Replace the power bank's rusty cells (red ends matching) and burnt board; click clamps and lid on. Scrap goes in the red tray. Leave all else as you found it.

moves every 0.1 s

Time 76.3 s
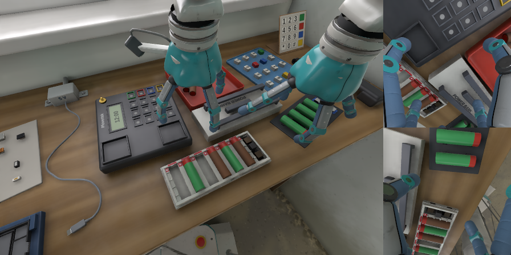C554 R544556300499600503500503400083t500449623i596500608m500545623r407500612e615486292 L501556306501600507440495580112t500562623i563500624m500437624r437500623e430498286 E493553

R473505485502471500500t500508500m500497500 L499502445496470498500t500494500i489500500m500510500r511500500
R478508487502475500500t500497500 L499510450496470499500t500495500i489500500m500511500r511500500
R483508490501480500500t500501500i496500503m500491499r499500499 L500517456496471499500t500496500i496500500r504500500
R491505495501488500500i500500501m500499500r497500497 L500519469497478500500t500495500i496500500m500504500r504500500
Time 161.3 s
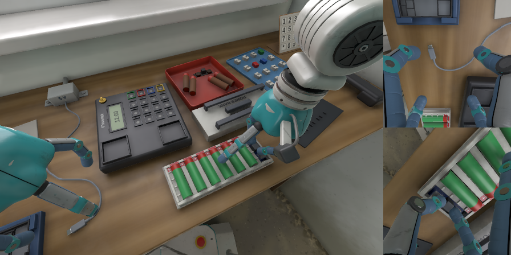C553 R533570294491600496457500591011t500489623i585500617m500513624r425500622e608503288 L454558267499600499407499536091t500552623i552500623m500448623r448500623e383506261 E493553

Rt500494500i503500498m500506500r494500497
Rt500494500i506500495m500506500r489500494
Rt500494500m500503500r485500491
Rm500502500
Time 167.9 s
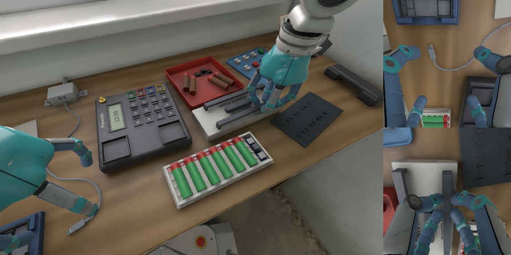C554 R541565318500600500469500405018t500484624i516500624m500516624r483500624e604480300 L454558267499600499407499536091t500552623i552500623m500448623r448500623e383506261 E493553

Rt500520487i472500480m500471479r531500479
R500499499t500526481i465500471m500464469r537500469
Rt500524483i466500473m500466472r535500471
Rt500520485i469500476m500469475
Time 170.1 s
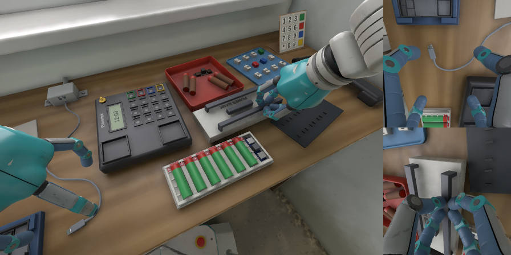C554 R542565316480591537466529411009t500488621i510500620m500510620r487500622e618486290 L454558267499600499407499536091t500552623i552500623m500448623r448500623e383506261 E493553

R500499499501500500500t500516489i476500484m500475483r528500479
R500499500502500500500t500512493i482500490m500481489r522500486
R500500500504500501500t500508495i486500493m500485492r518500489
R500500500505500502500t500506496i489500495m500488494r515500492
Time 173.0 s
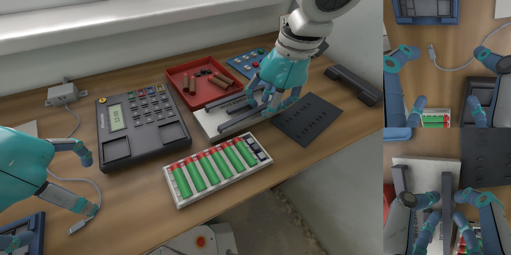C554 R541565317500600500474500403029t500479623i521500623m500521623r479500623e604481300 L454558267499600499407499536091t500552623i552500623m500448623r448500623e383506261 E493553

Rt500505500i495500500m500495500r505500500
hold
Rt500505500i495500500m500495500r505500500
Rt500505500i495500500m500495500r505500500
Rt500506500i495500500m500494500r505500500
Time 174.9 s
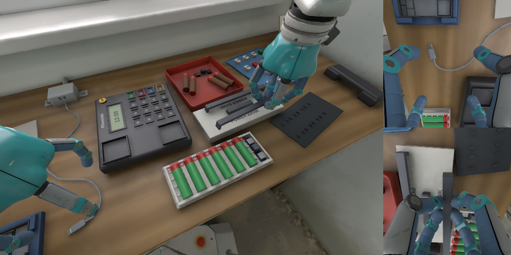C554 R538557313500600500474500403012t500488622i513500621m500513622r487500621e605477301 L454558267499600499407499536091t500552623i552500623m500448623r448500623e383506261 E493553

R477486462500503500500
R473493456500503500500
R472500455500503500500
R474510457499503500500
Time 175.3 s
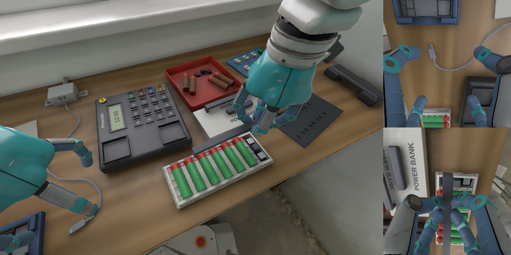C554 R527556295500600500470500405012t500488622i513500621m500513622r487500621e597481303 L454558267499600499407499536091t500552623i552500623m500448623r448500623e383506261 E493553

R479517464499502500500
R485518475499502500500
R491515484
R496508493
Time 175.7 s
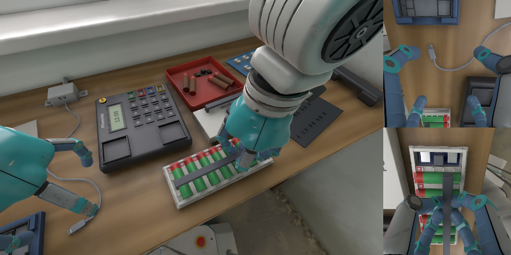C554 R521563285500600499467499406012t500488622i513500621m500513622r487500621e589490303 L454558267499600499407499536091t500552623i552500623m500448623r448500623e383506261 E493553

hold
R500499499
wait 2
R501501500
R501504500501500501500
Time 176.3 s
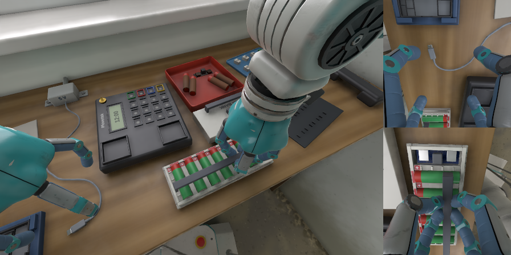C554 R521564285500600499467499405012t500488622i513500621m500513622r487500621e589491303 L454558267499600499407499536091t500552623i552500623m500448623r448500623e383506261 E493553

R501507499501501501500
R501508498
R500507499
R500506500
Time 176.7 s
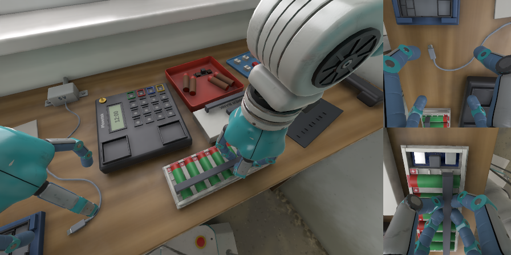C554 R521567285499600500466500406012t500488622i513500621m500513622r487500621e589493302 L454558267499600499407499536091t500552623i552500623m500448623r448500623e383506261 E493553

R500504500
R500502499
hold
hold
R500499500
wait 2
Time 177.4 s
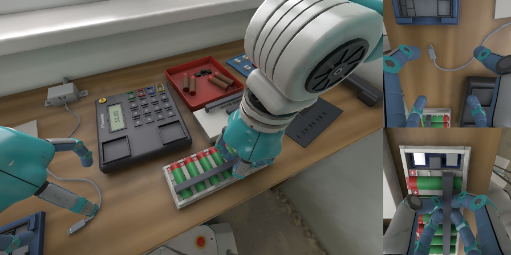C554 R521569285499600500466500406014t500487622i514500622m500514622r486500622e589494301 L454558267499600499407499536091t500552623i552500623m500448623r448500623e383506261 E493553

R500499499
Rt500519487i473500481m500472479r527500481
Rt500508496i488500494m500488494r511500494
Rt500499500i501500500m500501500r499500500
Rt500498500i502500500m500502500r498500500
Rt500498500i503500500m500503500r498500500
Rt500497500i503500500m500503500r497500500
Rt500492500i508500500m500508500r492500500
Rt500491501i509500501m500509501r491500501
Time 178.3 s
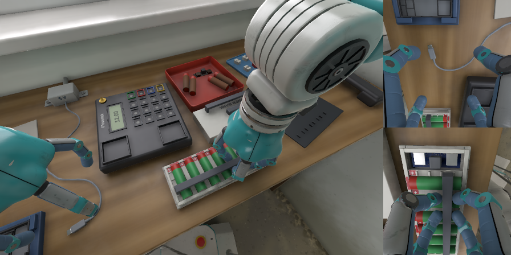C554 R521569285499600500466500406026t500480622i520500622m500520622r480500622e589494301 L454558267499600499407499536091t500552623i552500623m500448623r448500623e383506261 E493553

Ri506500501m500507501
Rt500498501m500503501r497500501
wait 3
R500498499
R500497499
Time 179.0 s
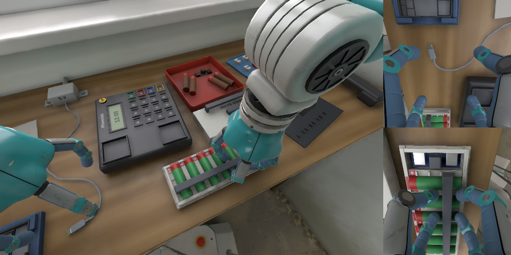C554 R521569285499600500466500406035t500476624i525500623m500524623r476500623e589494301 L454558267499600499407499536091t500552623i552500623m500448623r448500623e383506261 E493553

R499492499501498500500
R498488498501495500500t500504500i497500500m500496500r503500500
R494488496500485499500i496500500m500495500r505500500
R489491495500473499500i495500500
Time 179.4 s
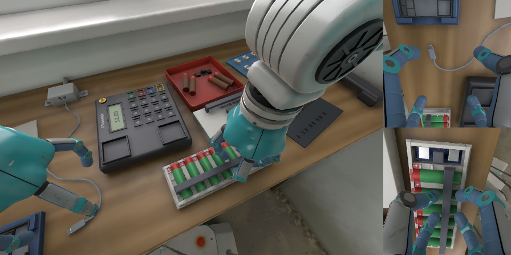C554 R520565284500600500477500403030t500479624i523500623m500522624r477500623e587491303 L454558267499600499407499536091t500552623i552500623m500448623r448500623e383506261 E493553

R484495493500465500500t500504498i495500498m500494498r506500498
R483498492500461500500t500501500i498500500m500499500r501500500
R485501492500465500500
R489502494500474500500
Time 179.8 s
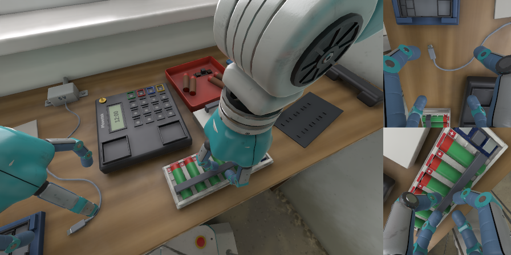C554 R514564282500600500524500403024t500481623i519500622m500519623r481500623e577487306 L454558267499600499407499536091t500552623i552500623m500448623r448500623e383506261 E493553

R494504496500485500500t500499500m500501500
R498506499
R500507499
R500508500
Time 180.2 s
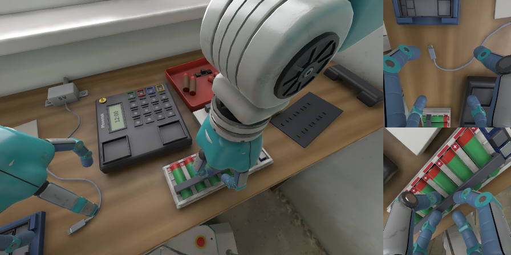C553 R512566281500600500541500409026t500480623i520500622m500520623r481500622e575487307 L454558267499600499407499536091t500552623i552500623m500448623r448500623e383506261 E493553

R501509500500500500500
R501510500
Ri499500502
Rr498500502
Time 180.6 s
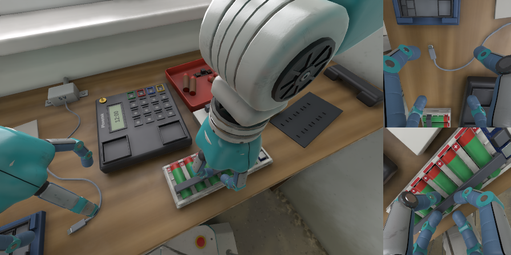C553 R512567278500600501543501410026t500480623i521500622m500520623r481500622e574488305 L455559264499600499406499535091t500552623i552500623m500448623r448500623e383507257 E493553

Ri498500502
Rr498500503
Rt500497500i502500503m500503500r494500503
R501504500
R501498500i503500503r493500503
R503486504500503501500r492500503
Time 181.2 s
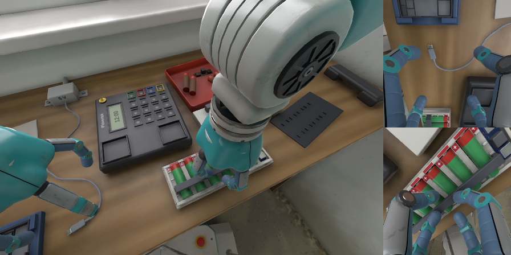C554 R512565281500600500542500409032t500477623i521500624m500522623r477500624e574487307 L454558267499600499407499536091t500552623i552500623m500448623r448500623e383506261 E493553

R506474511500507501500t500501500i503500502m500499500r495500502
R511469523500513500500i500500499r501500499
R517473535500518500500i499500498r504500498
R522483546500520500500
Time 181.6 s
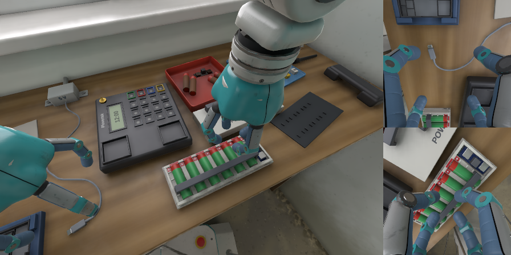C553 R518554293499600500522501402030t500478623i522500624m500521623r477500624e583478308 L454558267499600499407499536091t500552623i552500623m500448623r448500623e383506261 E493553

R525493552500521500500i499500499
R526497554500521500500
R526499553500521500500
R526502552500521500500
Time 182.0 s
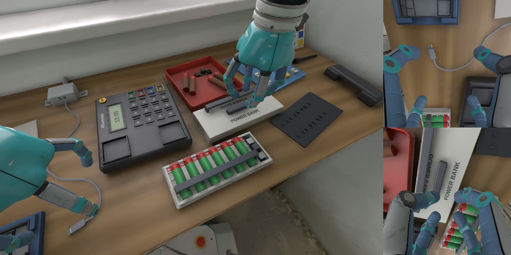C554 R529554316499600500490500400030t500478623i521500623m500521623r478500623e595474306 L454558267499600499407499536091t500552623i552500623m500448623r448500623e383506261 E493553

R524506550501520500500
R519508539501516500500
R513508526500512500500
R507505513
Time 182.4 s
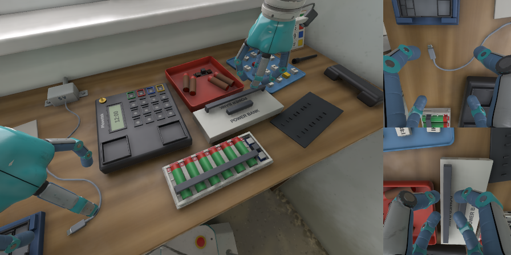C554 R536557331499600500469500405030t500478623i521500623m500521623r478500623e598475304 L454558267499600499407499536091t500552623i552500623m500448623r448500623e383506261 E493553

R502502504501502499500
hold
hold
R500502498
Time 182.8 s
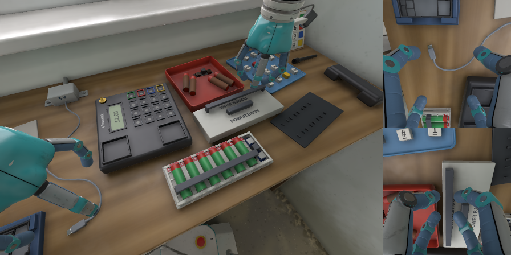C554 R536558331500600501468501405030t500478623i521500623m500521623r478500623e597476304 L454558267499600499407499536091t500552623i552500623m500448623r448500623e383506261 E493553

R501507497
R501512497
R500514497
R500512498
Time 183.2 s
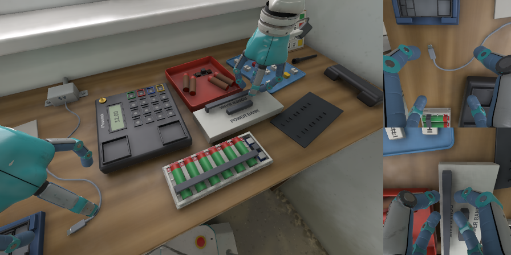C554 R536563330500600501469501405030t500478623i521500623m500521623r478500623e597479304 L454558267499600499407499536091t500552623i552500623m500448623r448500623e383506261 E493553

R500508499
R500504499
hold
hold
Rt500504500i496500500m500496500r504500500
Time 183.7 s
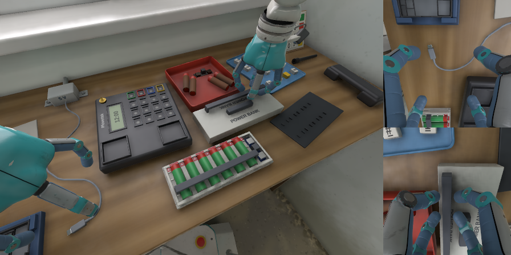C554 R536565330500600501468501405029t500478623i521500623m500521623r478500623e596480304 L454558267499600499407499536091t500552623i552500623m500448623r448500623e383506261 E493553

Rt500505500i495500500m500495500r505500500
Rt500505500i495500500m500495500r505500500
Rt500505500i495500500m500495500r505500500
Rt500505500i495500500m500495500r505500500
Rt500501500i499500500m500497500r506500500
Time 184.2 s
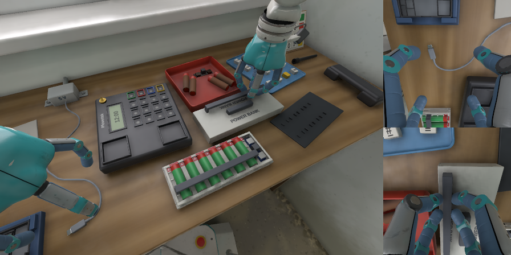C554 R536565330500600501468501405018t500484624i516500624m500516624r484500624e596480304 L454558267499600499407499536091t500552623i552500623m500448623r448500623e383506261 E493553

Rt500510494i485500492m500486492r515500492
Rt500519488i472500481m500472481r527500481
Rt500526481i464500470m500464470r535500470
Rt500524483i466500472m500466472r533500472
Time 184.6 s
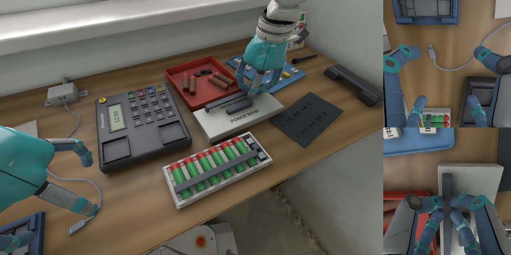C554 R536565330500600501468501405013t500487622i513500622m500513622r487500622e596480304 L454558267499600499407499536091t500552623i552500623m500448623r448500623e383506261 E493553

Ri467500473m500467473r532500473
Rr532500474
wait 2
R500493499
R500487498
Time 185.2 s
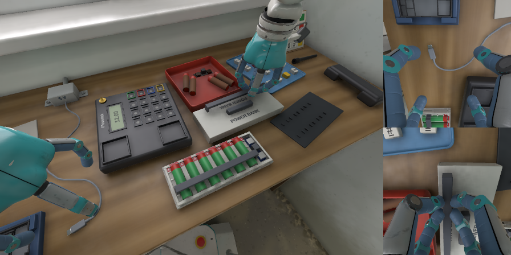C554 R536564330500600501469501405013t500487622i513500622m500513622r487500622e596480304 L454558267499600499407499536091t500552623i552500623m500448623r448500623e383506261 E493553

R497479492
R492475482
R485479468500501500500
R480486456
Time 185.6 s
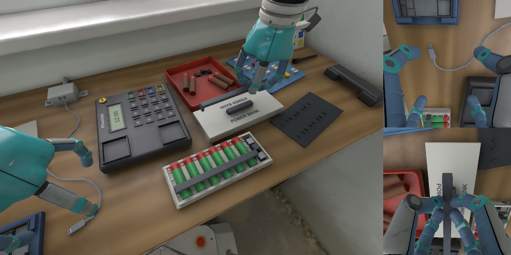C554 R532555320500600501468501405013t500487622i513500622m500513622r487500622e598476304 L454558267499600499407499536091t500552623i552500623m500448623r448500623e383506261 E493553

R477493449500501500500e488501504
R476499447
R477508450499501500500
R480516456499502500500
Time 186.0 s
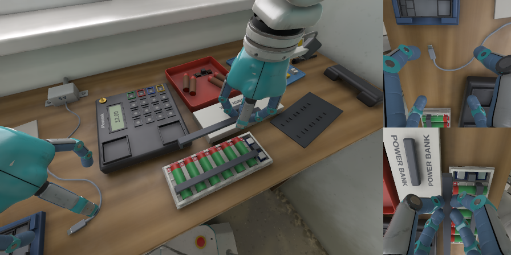C553 R522557299501600501467501406013t500487622i513500622m500513622r487500622e591479306 L454558267499600499407499536091t500552623i552500623m500448623r448500623e383506261 E493553

R486518468
R491516480
R496510490
hold
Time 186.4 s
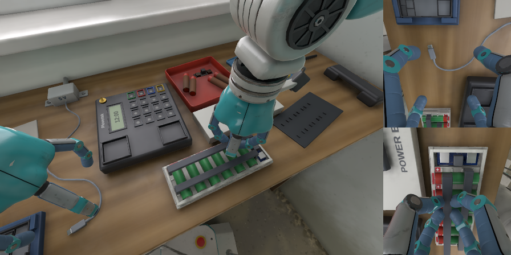C554 R518563292501600501466501406013t500487622i513500622m500513622r487500622e585486305 L454558267499600499407499536091t500552623i552500623m500448623r448500623e383506261 E493553

hold
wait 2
R500501500
R500503500
R500506499
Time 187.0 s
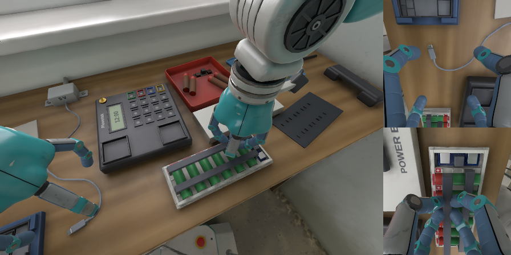C554 R518564292501600501466501406013t500487622i513500622m500513622r487500622e585487305 L454558267499600499407499536091t500552623i552500623m500448623r448500623e383506261 E493553

R500508499
R501508499
R501507500
R500504500
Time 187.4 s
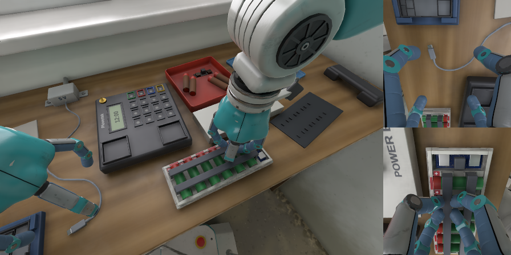C554 R519567292501600500466501406013t500487622i513500622m500513622r487500622e585489304 L454558267499600499407499536091t500552623i552500623m500448623r448500623e383506261 E493553

R500502499
R500500499
hold
Rt500522485m501467473
hold
Rt500518489i474500482m501473481r526500482
Rt500506497i490500495m500490495r510500495
Rt500499500i501500500m500501500r499500500
Rt500498500i502500500m500502500r498500500
Rt500497500i503500500m500503500r498500500
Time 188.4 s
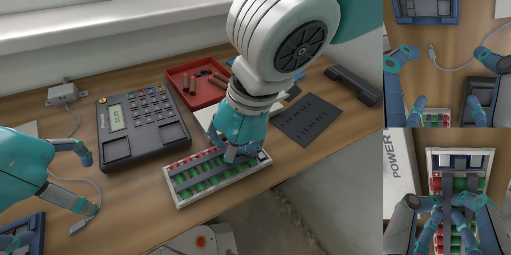C553 R518568292501600500466501406018t500485622i516500622m500516622r484500623e585490304 L454558267499600499407499536091t500552623i552500623m500448623r448500623e383506261 E493553

Rt500497500i503500500m500503500r497500500
Rt500494500i506500500m500506500r493500500
Rt500493500i507500500m500507500r492500500
Rt500496501i505500501m500505501
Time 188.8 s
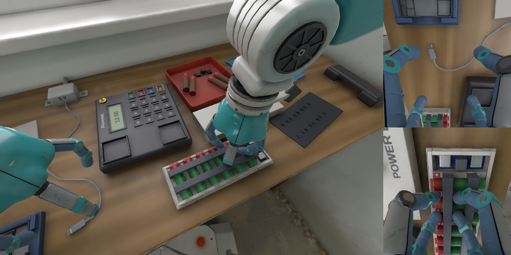C554 R519569292501600500466501406029t500478622i521500622m500520622r478500622e585490304 L454558267499600499407499536091t500552623i552500623m500448623r448500623e383506261 E493553

Ri504500501m500505501r498500501
Rm500504502
Ri502500501m500504501
Ri502500501m500504501
R500498499i501500501m500504501
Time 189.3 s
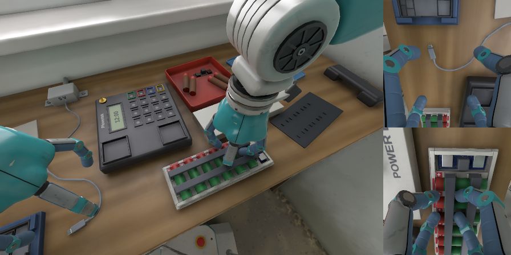C554 R519568292501600500466501406031t500478623i523500623m500522623r477500623e585490304 L454558267499600499407499536091t500552623i552500623m500448623r448500623e383506261 E493553

R500496499
R499492499500497500500i499500500
R497488498500493500500t500503500i496500500m500498501r503500500
R492489496500482500500t500503499i494500498m500495498r505500498
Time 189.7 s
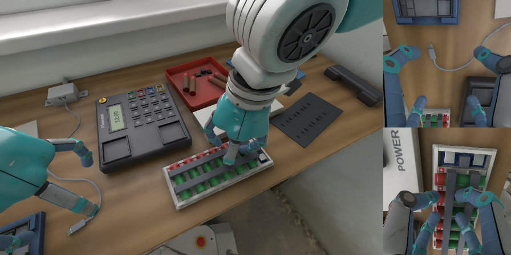C554 R518565291500600500473500404032t500479623i522500624m500524624r478500623e585488305 L454558267499600499407499536091t500552623i552500623m500448623r448500623e383506261 E493553

R487493494500471500500t500505498i492500497m500491497r508500497
R484496492500463500500t500501500i497500499m500497499r502500499
R483498491500461500500t500504499i495500498m500494498r505500498
R485500492500466500500t500499501i503500501m500501501r497500501
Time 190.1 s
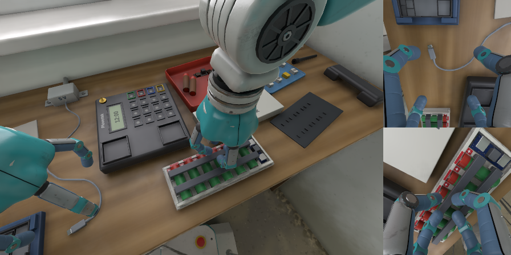C554 R512564289500600500519500402023t500482622i517500622m500519622r483500621e576484307 L454558267499600499407499536091t500552623i552500623m500448623r448500623e383506261 E493553

R490503495500475500500r497500502
R495505497500487500500
R499506499i502500501
R500506499t500499500m500501501
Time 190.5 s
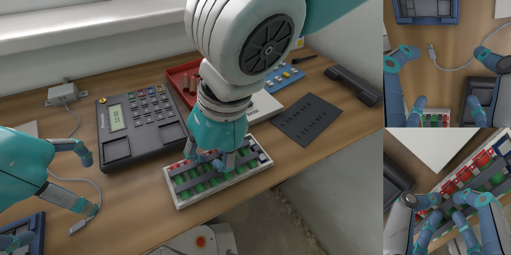C554 R509566287500600500542500409025t500481623i520500622m500519622r482500622e572483308 L454558267499600499407499536091t500552623i552500623m500448623r448500623e383506261 E493553

R501507499500500500500
R501509499i500500501r498500501
R501509499
Rr497500502
Ri500500502
Rr496500503
Ri500500503
R501508499t500497500i503500503m500503500r492500503
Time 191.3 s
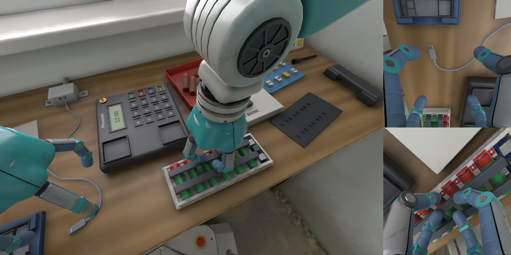C553 R508568285500600501543500410027t500480623i520500622m500520623r482500622e571485306 L455559264499600499406499535091t500552623i552500623m500448623r448500623e383507257 E493553

R501504499r491500503
R501499500500501500500i504500503r491500503
R502488502500504500500i506500503m500501500r490500503
R505477507500508500500r491500503
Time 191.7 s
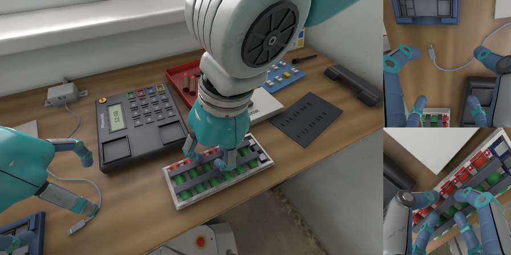C554 R509563288500600500539500408032t500477623i523500625m500523623r474500625e572482308 L454558267499600499407499536091t500552623i552500623m500448623r448500623e383506261 E493553

R511471517500515501500i502500500r499500500
R517472528500522501500t500499501i500500499m500501500r503500499
R523481538500527500500t500499500i499500498r504500498
R526492542500528500500
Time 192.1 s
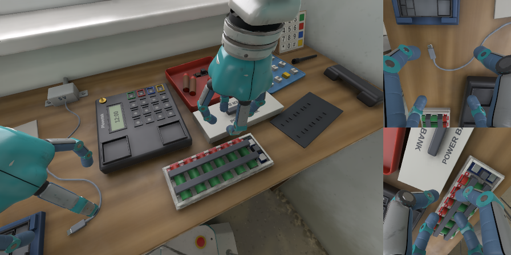C554 R517554302500600500506500400033t500477623i523500624m500523623r475500624e583475309 L454558267499600499407499536091t500552623i552500623m500448623r448500623e383506261 E493553

R526503543500529500500i500500499
R524511539500527500500
R518513530500521500500
R512512518500514500500
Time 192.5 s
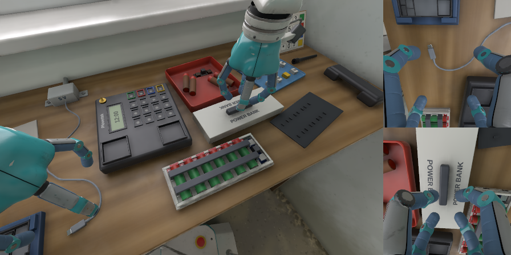C554 R526559316500600500472500404034t500476623i523500623m500524623r476500623e592476306 L454558267499600499407499536091t500552623i552500623m500448623r448500623e383506261 E493553

R505506508
R502502502501502500500
R500499499
hold
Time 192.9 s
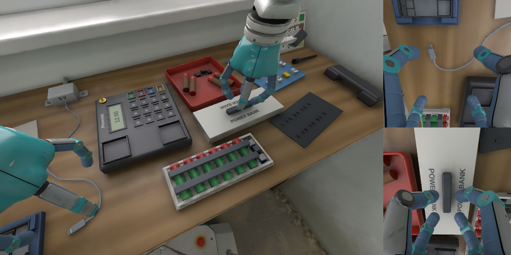C554 R527560318500600500468500405034t500476623i523500623m500524623r476500623e593478306 L454558267499600499407499536091t500552623i552500623m500448623r448500623e383506261 E493553

R500499499
R500502500
R501505500
R502509500
R502512500
